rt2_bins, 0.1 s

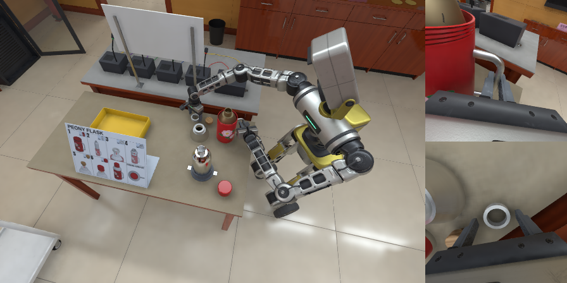R 502 -479 27, 0 0 -100, 47 -88 0, 80. L 269 -274 110, -14 -93 -34, -99 15 0, 12. Base. Camera 702 365 1089, -19 -50 -85, -94 33 2

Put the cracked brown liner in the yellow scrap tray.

0 125 132 136 133 128 114 69 128 128 128 128 128 128 255 128 128 128
